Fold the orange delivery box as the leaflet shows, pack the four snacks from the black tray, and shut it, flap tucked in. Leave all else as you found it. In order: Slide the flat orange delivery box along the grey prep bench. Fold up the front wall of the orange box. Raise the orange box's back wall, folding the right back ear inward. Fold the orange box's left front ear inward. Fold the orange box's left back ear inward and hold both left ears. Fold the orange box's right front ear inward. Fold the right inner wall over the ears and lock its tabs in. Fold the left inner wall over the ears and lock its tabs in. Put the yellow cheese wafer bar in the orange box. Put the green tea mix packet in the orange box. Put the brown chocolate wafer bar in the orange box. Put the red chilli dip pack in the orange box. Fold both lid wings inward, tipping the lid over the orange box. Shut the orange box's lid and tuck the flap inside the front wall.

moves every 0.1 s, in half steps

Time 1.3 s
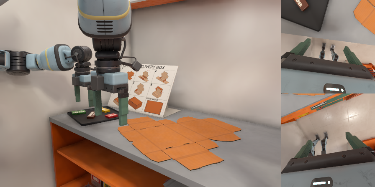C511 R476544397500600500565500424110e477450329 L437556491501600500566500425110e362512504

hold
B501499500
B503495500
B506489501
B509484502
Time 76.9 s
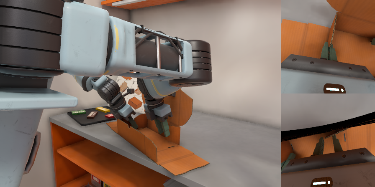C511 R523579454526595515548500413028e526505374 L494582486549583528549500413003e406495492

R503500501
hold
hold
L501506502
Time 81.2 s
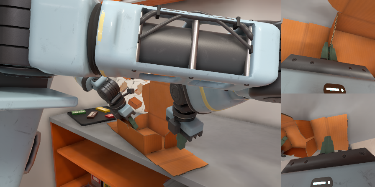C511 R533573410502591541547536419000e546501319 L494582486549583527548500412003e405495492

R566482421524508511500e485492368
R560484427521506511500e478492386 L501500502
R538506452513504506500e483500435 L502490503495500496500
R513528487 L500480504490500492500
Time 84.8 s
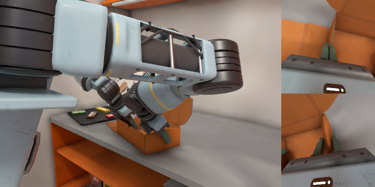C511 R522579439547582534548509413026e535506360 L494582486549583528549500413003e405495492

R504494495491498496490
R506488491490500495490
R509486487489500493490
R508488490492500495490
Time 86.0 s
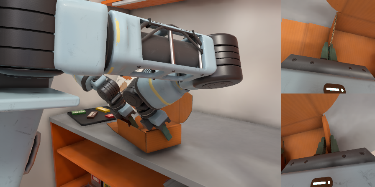C511 R524575437549582528548502412016e535503361 L495581486551582526549498413003e405495492

R502500499499498498492
R500500500499500498492
R500500500497500499493
R501500502497500499493
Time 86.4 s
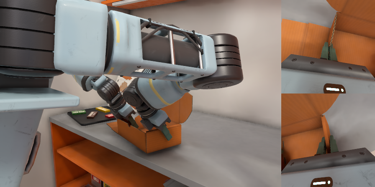C511 R524575436549583528548501412013e535503361 L495581486550582526549498413003e405495492

R501500502499498498493e497492507
R498500501499498498494
R497498502499500498495
R498498501499500498495
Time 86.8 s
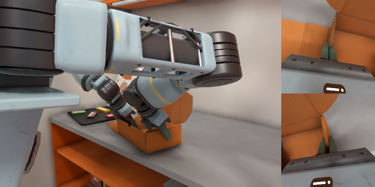C511 R524575436550582527548500412010e535502361 L494581486551582526549498413003e405495492

R498498501500498500495
hold
R498502501500498500508
R498514501
R500526500
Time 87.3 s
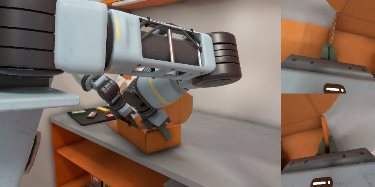C511 R524576436550582527548500412010e535503362 L494581486550582527549499413003e405495492

R502532499
R502534499500500500508
R501532497
hold
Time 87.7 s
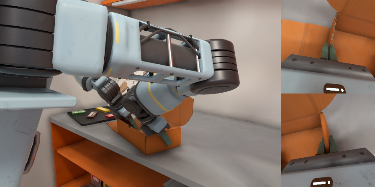C511 R524581436551582528548501412011e534506362 L494582486549582528549500413003e406495492

hold
R502510499
R502508499498500501490
R502500499
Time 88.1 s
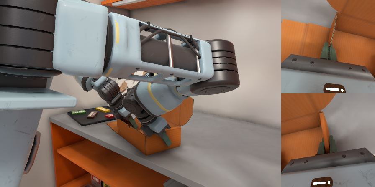C511 R524581436550582528548501412010e534506361 L494582486549582528549500413003e406495492

R502492499
hold
hold
hold
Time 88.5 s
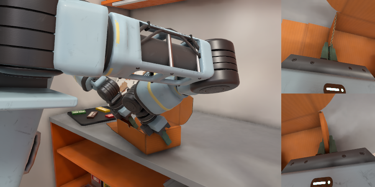C511 R524580436550582527548500412009e534506362 L494582486550582527549499413003e405495492

hold
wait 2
R500510500
R500522500e498506501
R500532500
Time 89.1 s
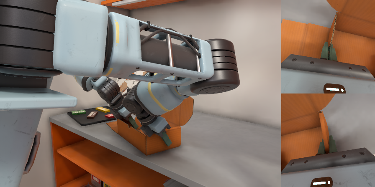C511 R524581436550582528548501412009e534506362 L494582486549582528549500413003e406495492

R500538500
R502540499
hold
hold
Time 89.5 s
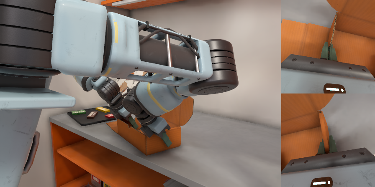C511 R524582436550582528547501412009e534506362 L494582486549582528549500413003e406495492

hold
R500518500 L501504502
R501500502498496501500 L501502502501500497500
R508492509498488501500 L497496499501492497500
